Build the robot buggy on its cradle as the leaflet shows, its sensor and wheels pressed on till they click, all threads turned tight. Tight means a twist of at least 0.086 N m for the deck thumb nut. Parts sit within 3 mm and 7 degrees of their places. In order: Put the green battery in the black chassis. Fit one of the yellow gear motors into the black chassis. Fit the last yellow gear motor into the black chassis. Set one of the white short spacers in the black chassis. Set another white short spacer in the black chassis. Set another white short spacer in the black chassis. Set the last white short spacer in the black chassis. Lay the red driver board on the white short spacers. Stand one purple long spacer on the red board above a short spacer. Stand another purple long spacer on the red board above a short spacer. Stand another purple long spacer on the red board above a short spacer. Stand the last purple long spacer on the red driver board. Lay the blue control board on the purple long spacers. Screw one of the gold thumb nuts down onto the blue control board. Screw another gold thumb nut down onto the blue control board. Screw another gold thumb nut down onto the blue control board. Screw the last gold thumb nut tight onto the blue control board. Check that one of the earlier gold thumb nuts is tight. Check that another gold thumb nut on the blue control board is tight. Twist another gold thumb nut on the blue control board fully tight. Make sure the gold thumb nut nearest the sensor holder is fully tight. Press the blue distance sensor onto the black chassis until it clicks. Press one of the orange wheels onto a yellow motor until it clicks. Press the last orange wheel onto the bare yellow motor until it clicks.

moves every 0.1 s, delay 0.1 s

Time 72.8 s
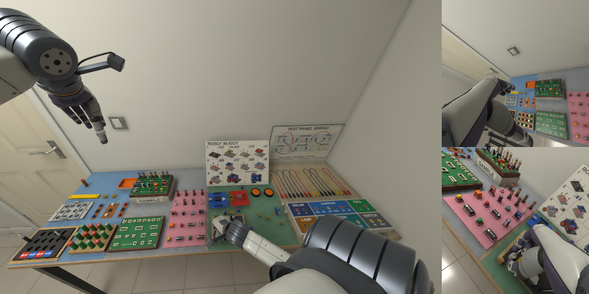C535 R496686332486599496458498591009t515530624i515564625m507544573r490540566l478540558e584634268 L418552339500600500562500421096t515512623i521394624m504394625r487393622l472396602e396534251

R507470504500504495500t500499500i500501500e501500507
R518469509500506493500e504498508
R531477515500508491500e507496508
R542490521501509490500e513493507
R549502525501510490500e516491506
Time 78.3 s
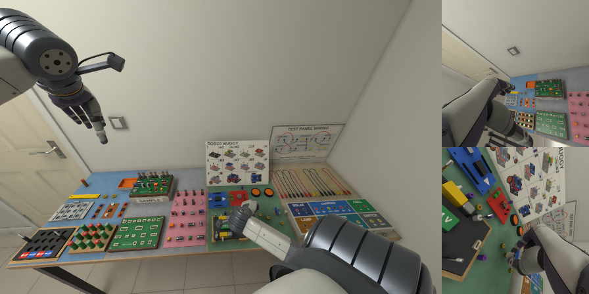C535 R536673345553585503500497600001t515535625i516558626m507544568r490541561l479540555e582635276 L418552339500600500562500421096t515512623i521394624m504394625r487393622l472396602e396534251

R458494474500494500500e477511499
R465498478500495500500
R476504485
R487506492500499500500
hold
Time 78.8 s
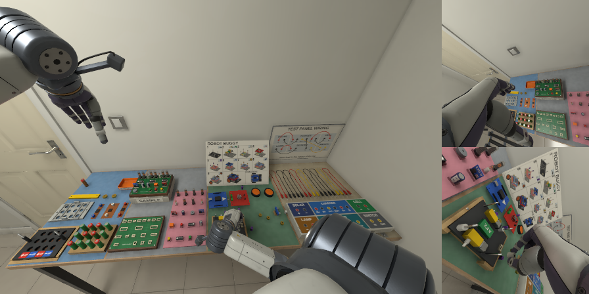C535 R519672334553585508492496600001t515535625i516558626m507544568r490541561l479540555e573639275 L418551339500600500562500421096t515512623i521394624m504394625r487393622l472396602e396534251

R499501499
hold
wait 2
R501501501
R501503501499499500500
R501504501
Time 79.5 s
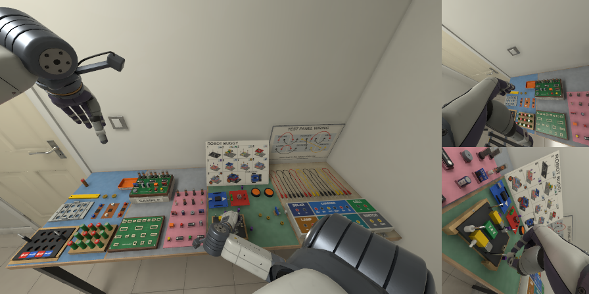C535 R519673334553585508491496600001t515535625i516558626m507544568r490541561l479540555e573639275 L418551339500600500562500421096t515512623i521394624m504394625r487393622l472396602e396534251

R500503500
R500503500
R500503499
R500505500
R500506500
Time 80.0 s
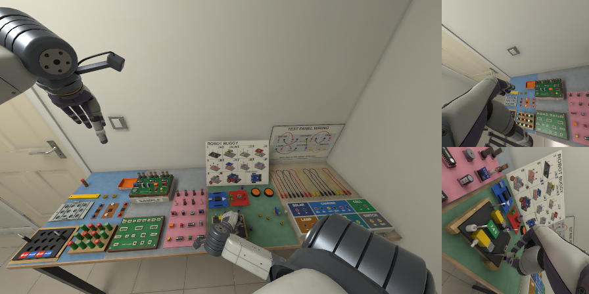C535 R519674334553585508491497600001t515535625i516558626m507544568r490541561l479540555e573639274 L418551339500600500562500421096t515512623i521394624m504394625r487393622l472396602e396534251

R500506500
R500506500
R500506500
R500506500
R500505500
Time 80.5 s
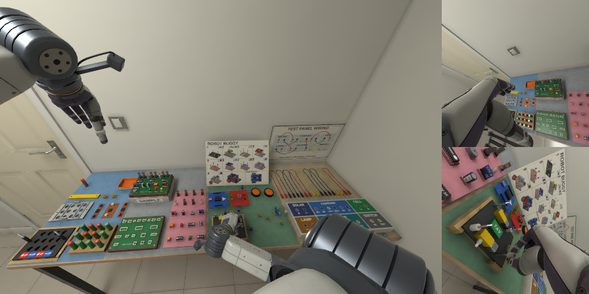C535 R519678334553585507491497600001t515535625i516558626m507544568r490541561l479540555e573639274 L418551339500600500562500421096t515512623i521394624m504394625r487393622l472396602e396534251

R500506500
R500506500
R500506500t502506498i501495499r500501499l500500499
R499506500
R499506500
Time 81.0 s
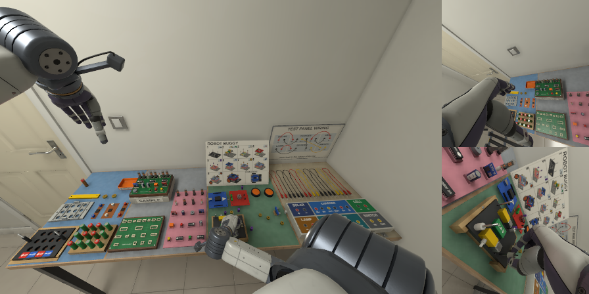C535 R519681334553585508491497600001t516536625i516559626m507544568r490541560l479541554e572639273 L418551339500600500562500421096t515512623i521394624m504394625r487393622l472396602e396534251

R500506500
R500506500
R500506500
R500506500
R500506500t500505499
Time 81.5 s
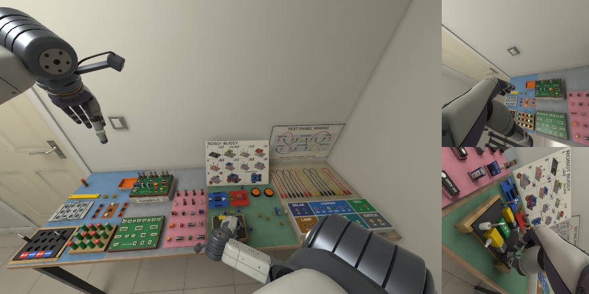C535 R519684334553585508491497600001t516536624i516559626m507544568r490542560l479541554e572639273 L418551339500600500562500421096t515512623i521394624m504394625r487393622l472396602e396534251

R500506500
R500504500
R500502500
R500502500
R500503500t500504499i501495499
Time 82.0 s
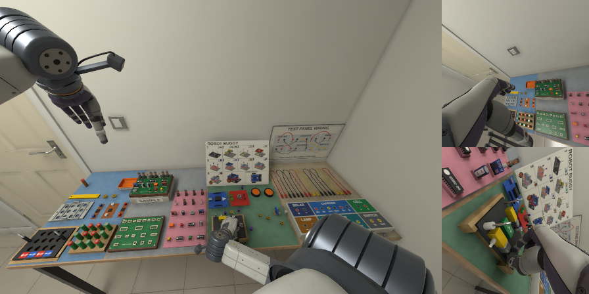C535 R519686334553585508491497600001t516536625i516559626m507544568r490542560l479541554e572639272 L418551339500600500562500421096t515512623i521394624m504394625r487393622l472396602e396534251

Rt500501500i500498500
Rt500499500i500501500
Rt500497500i499503500
Rt500495500i499505500
Rt500495500i499505499m500500502r500500502l500500502
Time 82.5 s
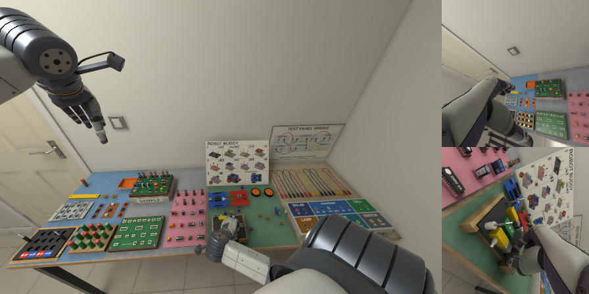C535 R519687334553585508491497600004t516533625i516561626m507544568r490542560l479541554e572639272 L418551339500600500562500421096t515512623i521394624m504394625r487393622l472396602e396534251

Ri500503499r500499504l500500503
Ri500501499m499501503r500499505
Rm499500502r500499503
Rt499500500m500500502r500500502l500500502
Rm500500502
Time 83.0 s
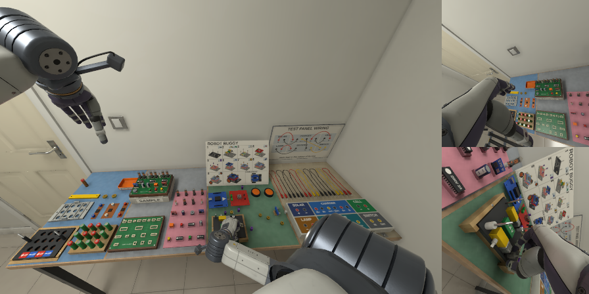C535 R519687334553585508491497600010t515529625i515564625m506544572r490541566l478540558e572639272 L418551339500600500562500421096t515512623i521394624m504394625r487393622l472396602e396534251

Rm500500502
Rm500500502l500499501
Ri500499500
R501494500
R502485501l501499501e504498505
R511480505i499501500
R525484512
R540491517i500501500
